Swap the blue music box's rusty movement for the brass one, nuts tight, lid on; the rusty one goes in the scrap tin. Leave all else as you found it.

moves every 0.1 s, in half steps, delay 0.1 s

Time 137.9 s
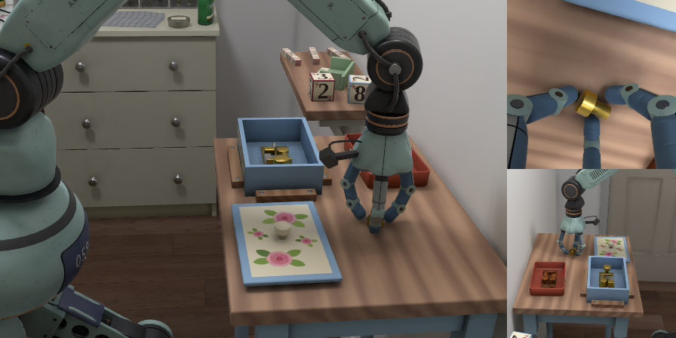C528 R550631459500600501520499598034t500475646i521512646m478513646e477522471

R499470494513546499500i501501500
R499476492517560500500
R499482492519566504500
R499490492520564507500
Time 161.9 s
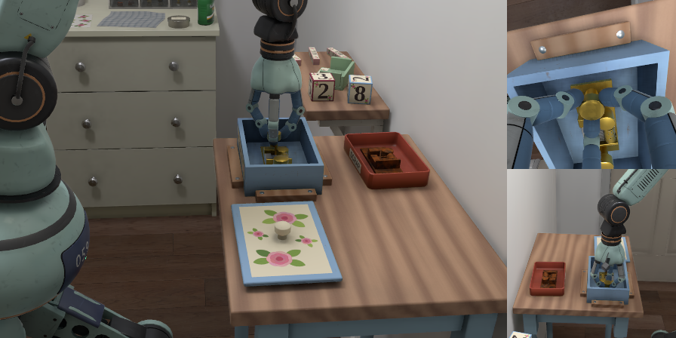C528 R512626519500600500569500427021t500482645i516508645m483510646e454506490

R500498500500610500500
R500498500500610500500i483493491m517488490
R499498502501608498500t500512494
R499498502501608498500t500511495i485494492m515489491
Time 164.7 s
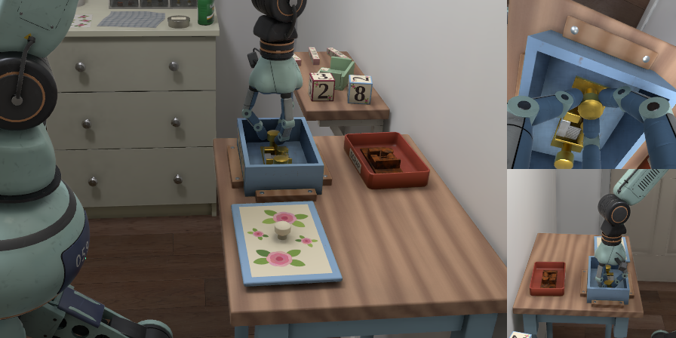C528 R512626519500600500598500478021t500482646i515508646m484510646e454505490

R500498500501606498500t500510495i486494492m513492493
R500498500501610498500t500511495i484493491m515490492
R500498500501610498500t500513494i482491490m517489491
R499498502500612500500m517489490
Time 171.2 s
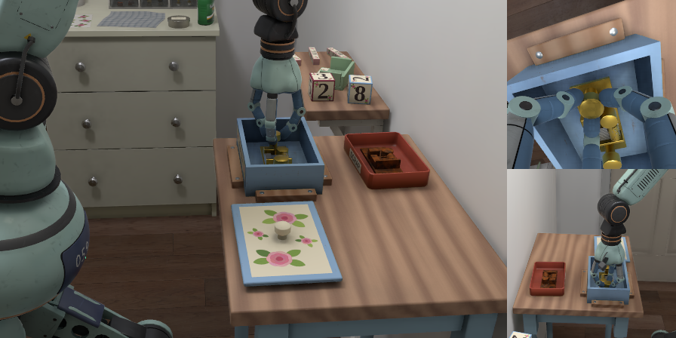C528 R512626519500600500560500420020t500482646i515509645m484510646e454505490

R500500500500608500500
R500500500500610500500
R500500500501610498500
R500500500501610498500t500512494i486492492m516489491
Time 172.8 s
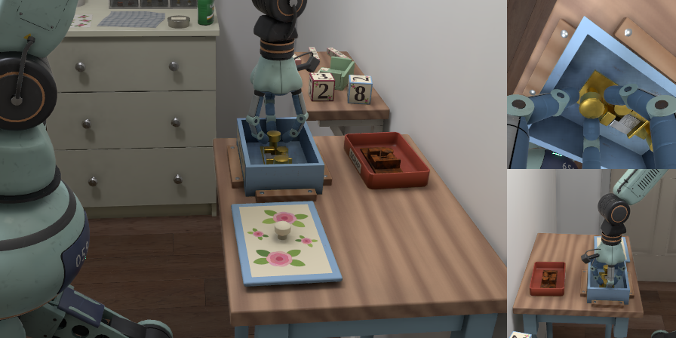C528 R512626519500600500526500404031t500477646i520512646m479512646e454505490

R500500500500392500500
R500500500500392500500t500502500i498499500m502499500
R500500500500392500500t500506500i495497500m504498500
R500500500499392502500
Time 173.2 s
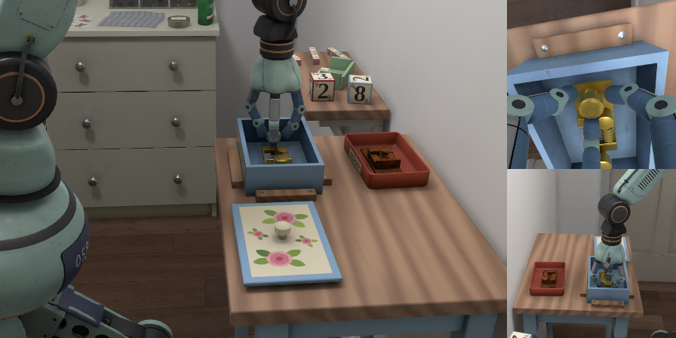C528 R512626519500600500593500463029t500478647i519511647m481511646e454505490

R500500500499424502500t500505500i495497500m504498500
R502500501500468500500t500501499i499499499m501499499
Rt500506497i493496496m507496496
Rt500511495i488493493m514493493
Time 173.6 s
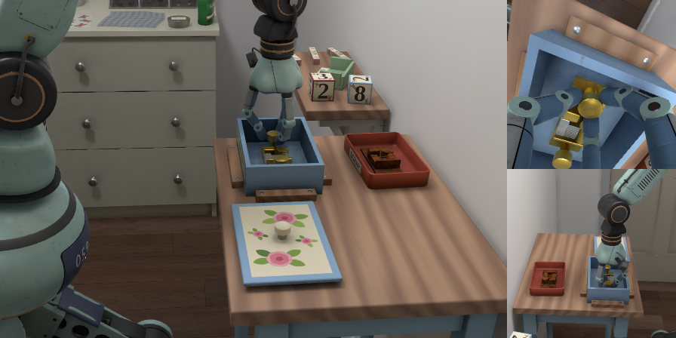C528 R512626519500600500600500496022t500481646i515509646m483509646e454505490

R500500500t500515493i485491491m517491491
R500498500500532500500t500513494i487492493m516492492
R500498500500576500500t500510495i490494494m512494494
R500498500501602498500i489495495
R500498500501608498500t500511495i487494494m513492493
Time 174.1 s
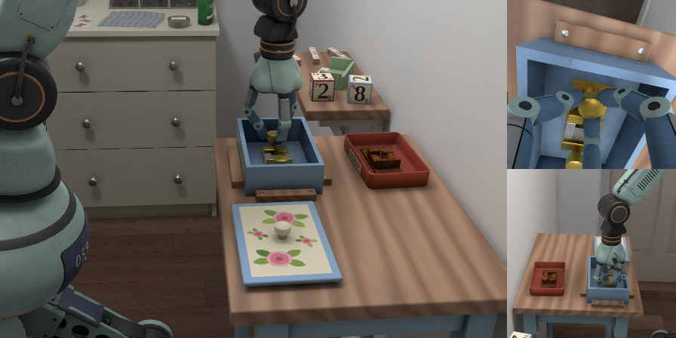C528 R512626519500600500592500460020t500482646i515508645m484510646e454505490

R500498500500608500500t500512494i485493492m514490492
R502498501500612500500t500514494i483491491m516489491
R500498500501610498500t500514493
R500498500501610498500m517489490
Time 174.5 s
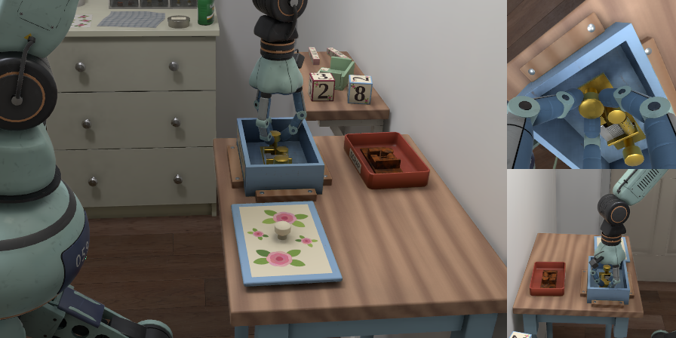C528 R512626519500600500533500406020t500482646i515508646m484510646e454505490

R500500500500608500500
R499498502500608500500t500512494i485492491m515489491
R499498502501608498500t500506498i493496497m507495497
R499500502501608498500t500499500i501500500m499500500
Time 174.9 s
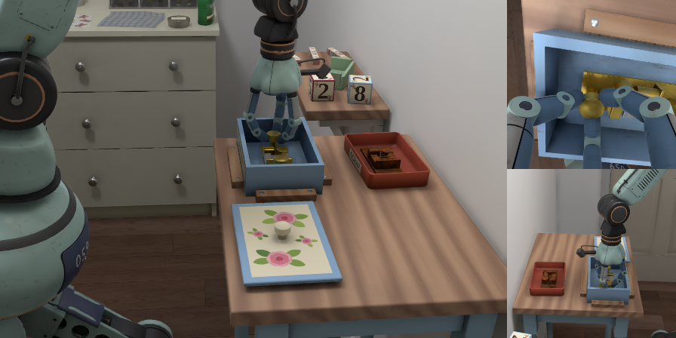C528 R512626518500600500454500411020t500483646i515509646m484510646e454505490

R499498502500576500500t500497500i502501500m498501500
R502500501500530500500t500496500i503502500m496502500
R500500500500474500500
R500500500500424500500t500498500
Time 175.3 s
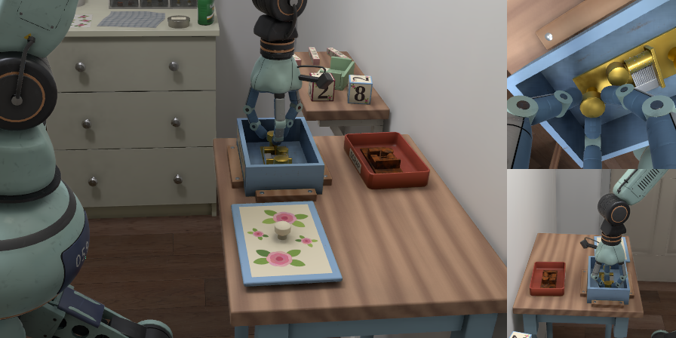C528 R512626519500600500422500438027t500479646i519510646m482512646e454505490

R500500500500398500500t500498500i501501500m499500500
R500500500499392502500i501502500m499499500
R500500500499390502500t500498500i501502500
R500500500500390500500i501501500
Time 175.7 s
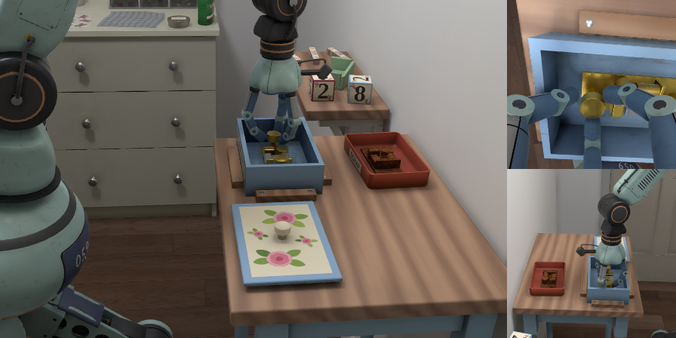C528 R512626519500600500485500401030t500477646i520511646m480512646e454506490

R498500499500392500500m499500501
R499500502499390502500t500498501
R500500500499390502500
R500500500500390500500t500501500i499499500m502499500
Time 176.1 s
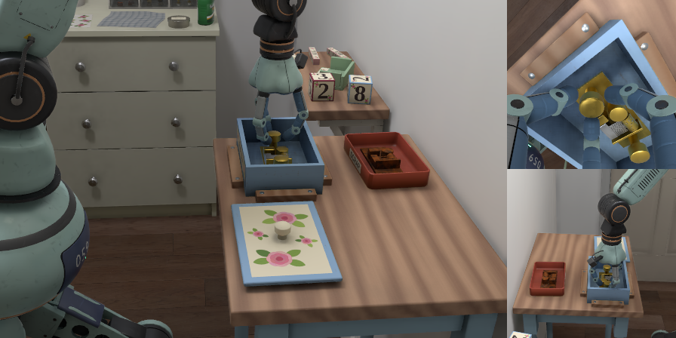C528 R512626519500600500562500422032t500476646i521512646m479512647e454505490

R500500500500390500500t500505500i496498500m505497500
R500500500500394500500
R500500500500424500500t500505500i496498500m504497500
R500500500500468500500t500504500i496498500m501500500
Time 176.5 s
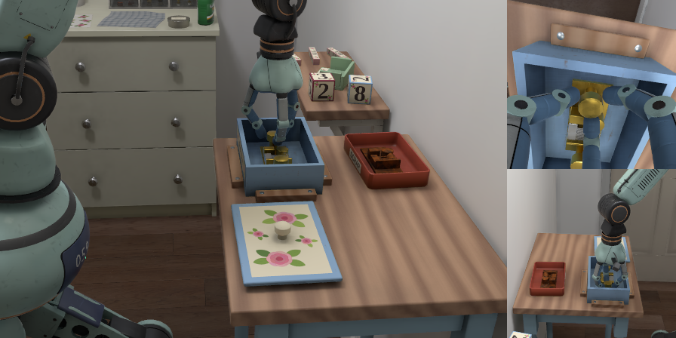C528 R512626519500600500599500489025t500479647i518510646m482510647e454505490

Rt500503498i496498498m506498497
Rt500507497i492495496m511495495
Rt500510495i489493493m516493492
R502500501500532500500m515493493
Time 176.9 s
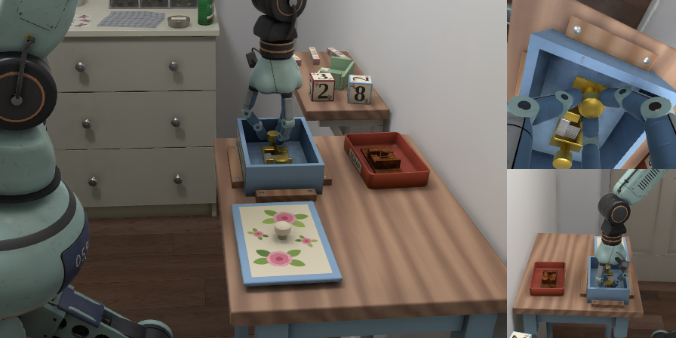C528 R512626519500600500600500496021t500481646i515509646m483508646e454505490

R502500501500576500500t500509496
R502500501500602500500t500510495i488494494m515492492
R500500500500610500500t500512495i486493493m517491491
R500498500501610498500t500513493i484492491m518490489
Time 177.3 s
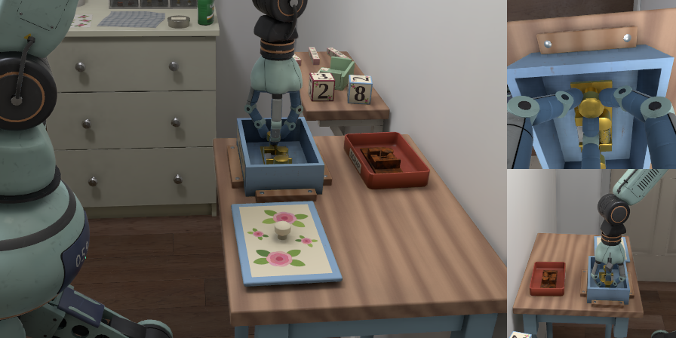C528 R512626518500600500575500434020t500482646i515509645m484509646e454506490

R502498501501610498500m519490489
R502500501500608500500t500513494
R502498501500610500500
R499498502501610498500
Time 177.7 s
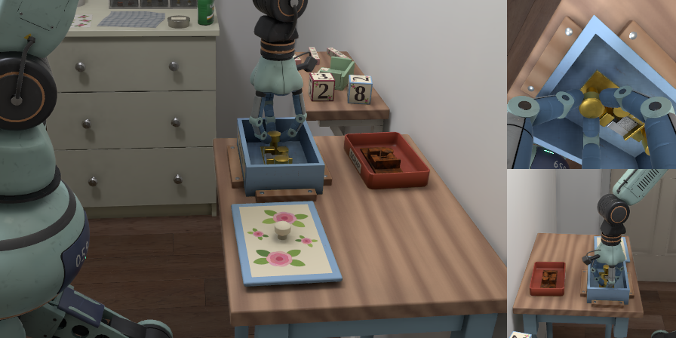C528 R512626519499600500503500400020t500482646i515509645m484509646e454506490

R499500502501608498500t500511495i485492492m516490491
R500498500500610500500t500505498i493496497m507495497
R500498500500608500500t500499500i499500500m499500500
R499500502501578498500t500497500i502501500m497501500
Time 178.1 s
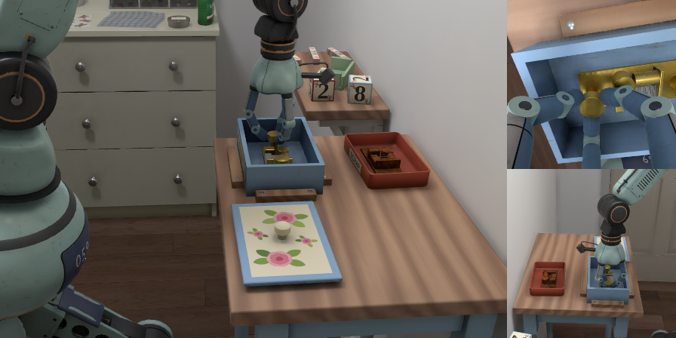C528 R512626519500600500429500430022t500482646i517509646m484510647e454506490

Rt500496500i503502500m496502500
R500500500500474500500m497501500
R500500500499424502500
R500500500499398502500m499501500
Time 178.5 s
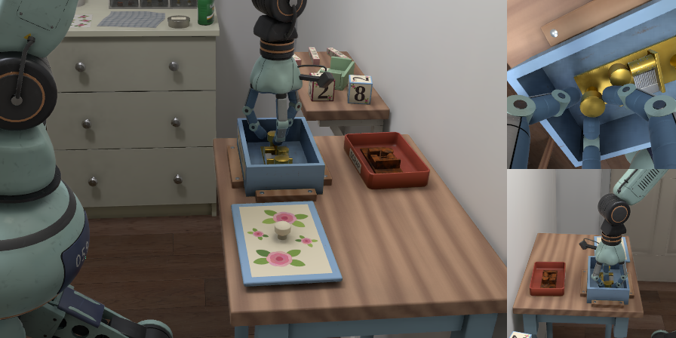C528 R512626519500600500439500421029t500478646i519511646m480511646e454505490

R500500500500390500500t500499500i501501500m499501500
R500500500500392500500t500498500m499501500
R500500500500390500500
R500500500500390500500t500498501
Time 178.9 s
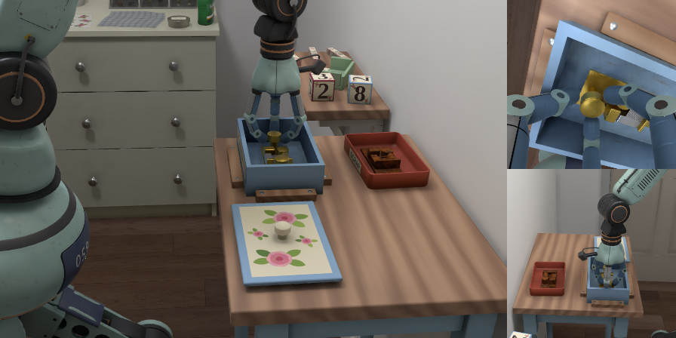C528 R512626519500600500515500401030t500478646i520511646m479512647e454505490

R500500500497388500500
R500500500497390500500
R500500500500390500500t500502500i499500501m502499500
R500500500500392500500t500505500i497498501m504497500
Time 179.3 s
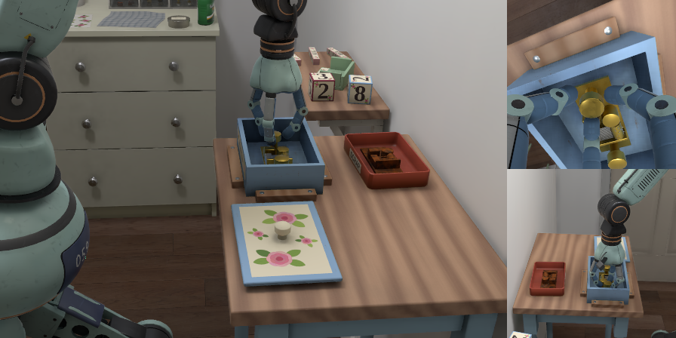C528 R512626519500600500584500445032t500476647i520512646m479512647e454505490

R500500500499394502500t500505500
R500500500499422502500t500505500i495497500m504497500
R500500500500468500500t500501499i498499499m501500499
Rt500504498i494497497m507497497
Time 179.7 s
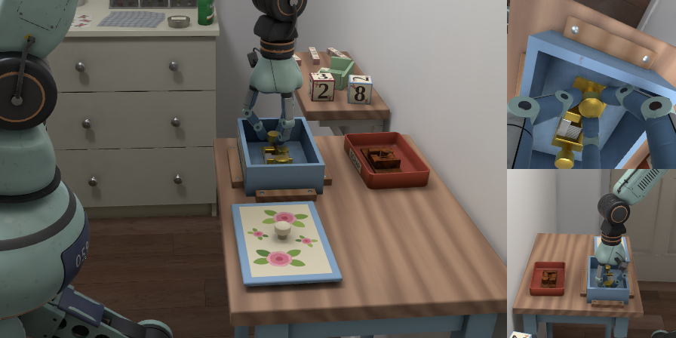C528 R512626519500600500600500497023t500481647i517510647m482509647e454505490

Rt500508496i490494494m512495494
Rt500511495i487492492m515493492
R500500500500514500500t500517491i479488487m523488486
R500498500500536500500t500522488i473485481m529485480
R500498500500548500500m528484480
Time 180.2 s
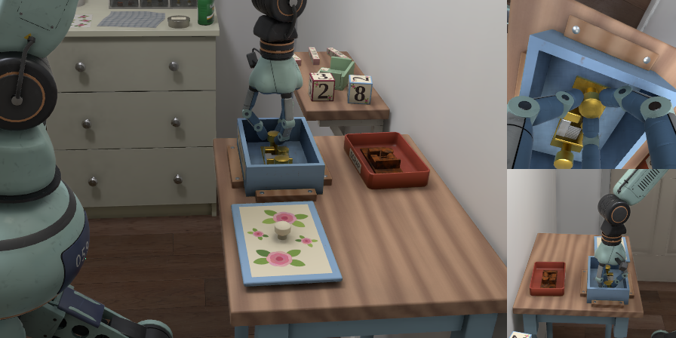C528 R512626519500600500599500489020t500483645i515508645m484509646e454505490

R500498500500550500500
R500498500501550498500
R500498500501550498500
R500498500500550500500
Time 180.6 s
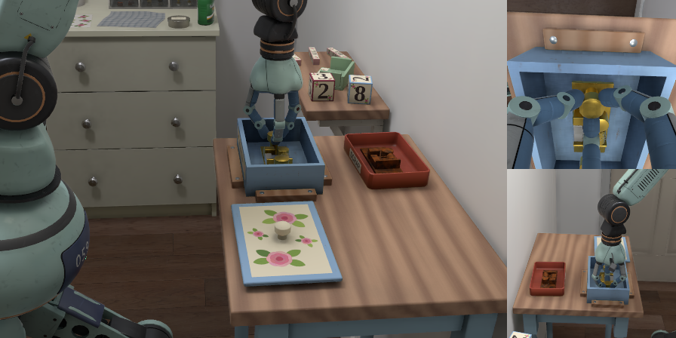C528 R512626519500600500588500453019t500483645i515508645m484509645e454505490

R500498500500550500500
R500498500500550500500
R500498500500550500500
R500498500500550500500
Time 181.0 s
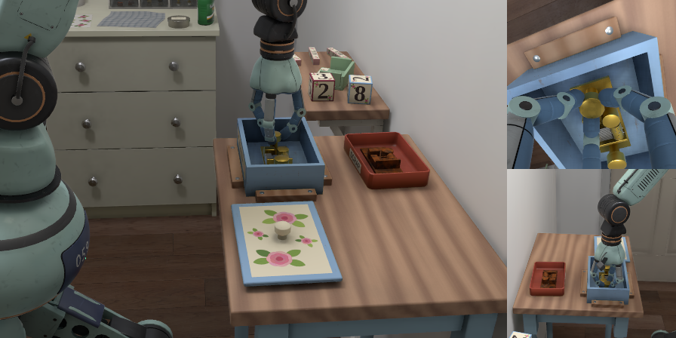C528 R512626519500600500564500423019t500483645i515508645m484509645e454506490

R500498500501550498500
R500498500501550498500
R500498500500550500500
R500498500500550500500
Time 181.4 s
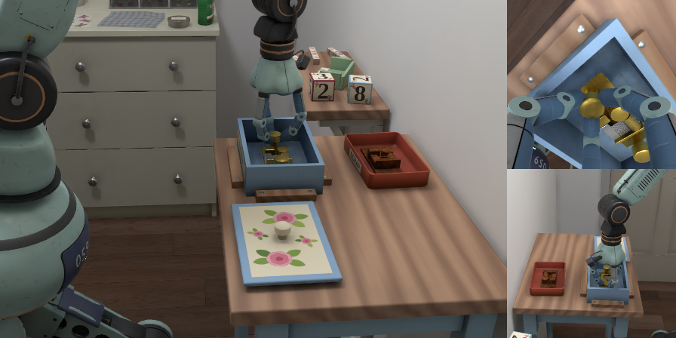C528 R512626519500600500531500405019t500483645i515508645m484509645e454506490

R500498500500550500500i472487481m527482480
R500498500500550500500
R499498502500550500500
R499498502501550498500t500523486i469486478m529480477
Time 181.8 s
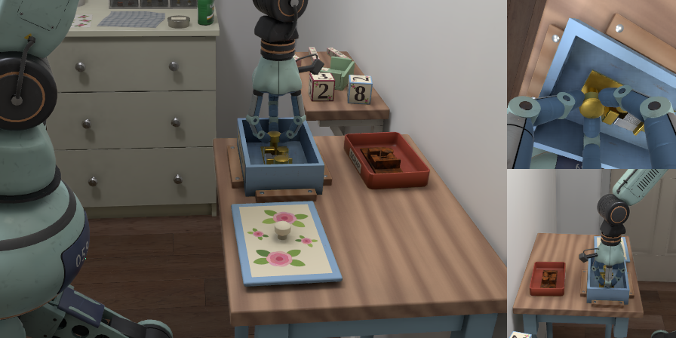C528 R512626519500600500494500400019t500483645i515508645m484510645e454506490

R499498502501550498500t500526484i466484474m532478473
R500498500500552500500t500528481i463482469m535476468
R500498500500550500500t500529481i462483469
R499498502500540500500
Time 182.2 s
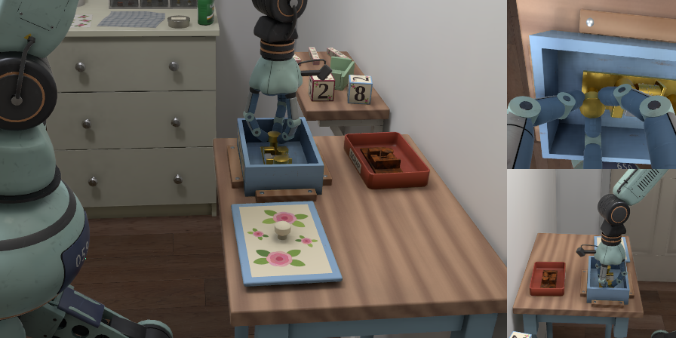C528 R512626518500600500458500409018t500484645i517506645m486511645e454506490

R499496502500526500500i460486468m532474469
R500496500500520500500
R500498500500518500500i458488468m530473469
R500498500500518500500
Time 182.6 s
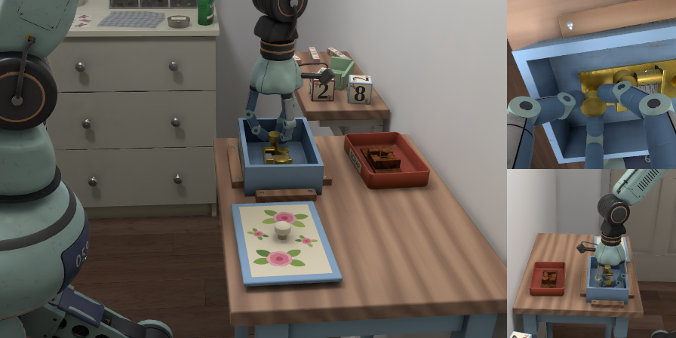C528 R512626519500600500441500420019t500484645i519504645m488511645e454506490

R500498500500518500500i457489468m529472469
R500496500500518500500
R500496500500518500500t501529481i457490468m529470469
R500498500500518500500
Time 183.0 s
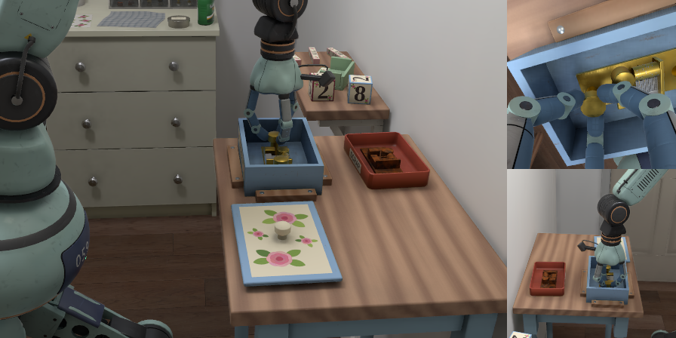C528 R512626519500600500431500427019t500484645i518504645m488512645e454506490

R500498500500518500500t501529481i456491468m528469469
R500498500500518500500
R498496499500518500500
R500500500500500500500t501529481i456492467m528468468
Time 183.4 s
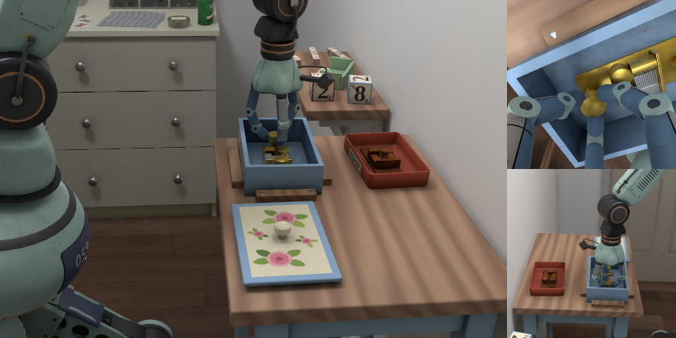C528 R512626519500600500424500435018t500484645i518505645m488512645e454506490

Rt501529481i455493467
Rt501529481m528467468
Rt501529481m528467468
Rt502529481
Rt502527482m528468468
Rt501514493i475494487m517483487
Rt500499500i500500501m500500501
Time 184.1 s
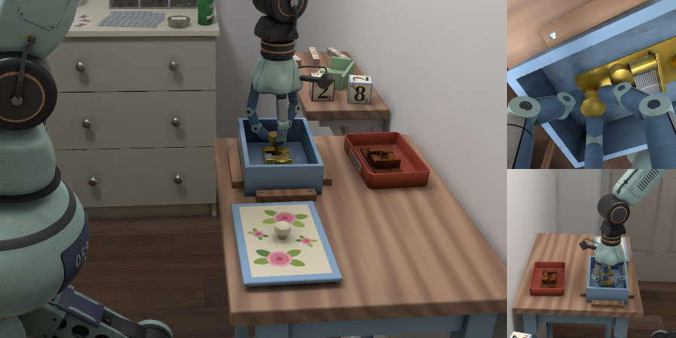C528 R513626519500600500424500434019t500484645i518505645m488511645e454506490

Rt500498500i502501500m498501500
Rt500496500i503503500m496501500
Rm496501499
hold
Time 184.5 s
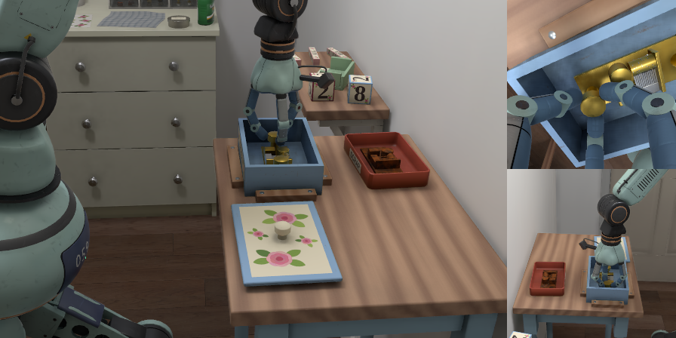C528 R513626519500600500424500435026t500480645i521507646m485513645e454506490

Rt500498500i500502500m497500500
Rt500498501i500503500m496500501
Rt500497501i500504500m496499501
Ri500503501
Ri500502501m498499501
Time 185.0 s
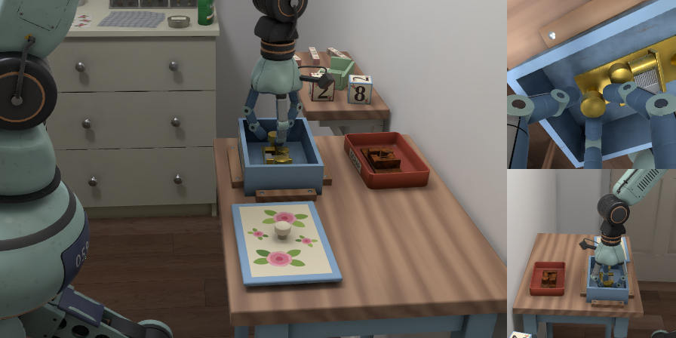C528 R512626519500600500424500435031t500477646i522511646m480513646e454506490

hold
Rt500499500i500501500
R500484497
R499462494t500498500i501501500m499501500
R500450473500496500500t500496500i504502500m496502500
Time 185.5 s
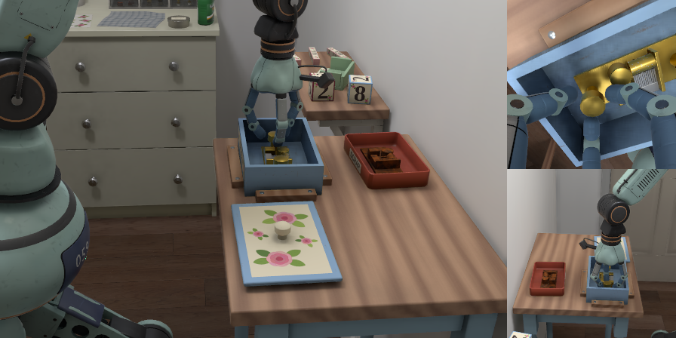C528 R512624518500600500424500435034t500475646i522512647m479512647e452504489

R501448440500492500500
R502462413500488500500
R501484398500486500500i501501500
R501496391499486502500
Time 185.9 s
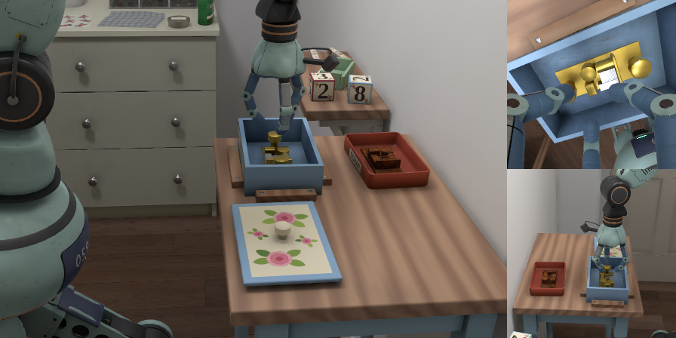C528 R513615504500600500429500430041t500472646i525514647m475514647e445501483

R502500389499486502500
R501500391498484499500
R501500391498484499500
R500500392497486500500
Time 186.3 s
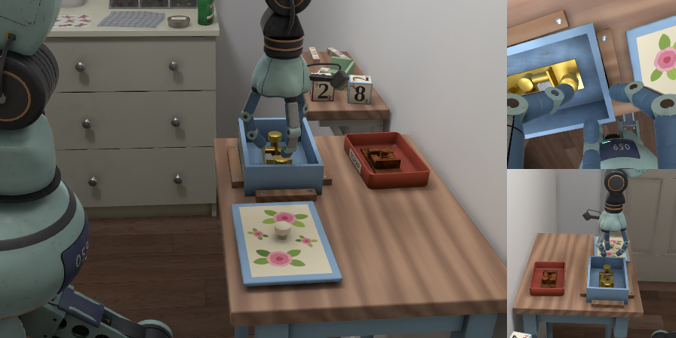C528 R513614480500600501437501422042t500471646i525515647m475514647e443500479

R502502394497486500500
R503500392497484500500
R502500396499486502500
R501500415497488500500
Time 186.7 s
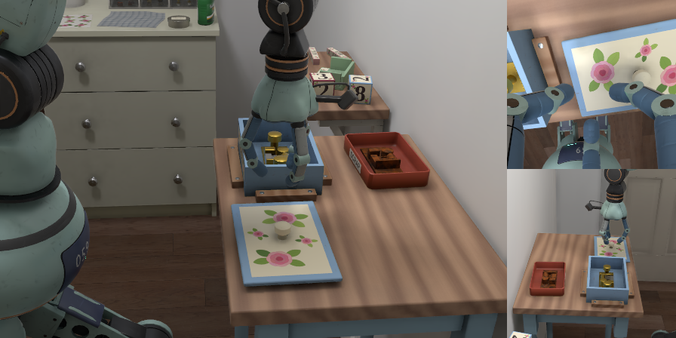C528 R513614457500600501446501416042t500471646i525515647m475514647e446501474

R499502438497492500500
R501500464497494500500
hold
R501500498500500500500
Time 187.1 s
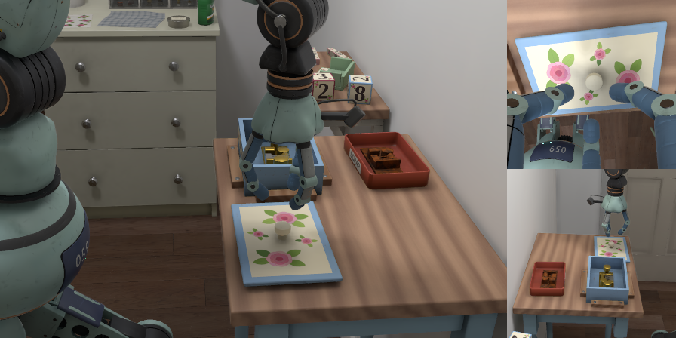C528 R514614445500600500451500413042t500471646i525515647m475514647e448502472

hold
hold
R499512502
R499532502
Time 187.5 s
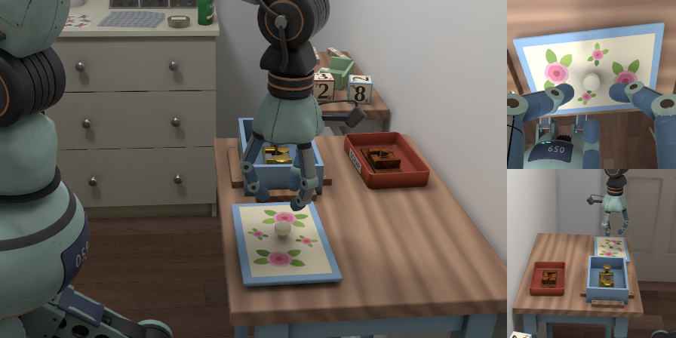C528 R514615445500600500451500413042t500471646i525515647m475514647e448502472

R500544503
R502544501i499499500m501499500
R500540500t500511500i489494500m510494500
R499536502
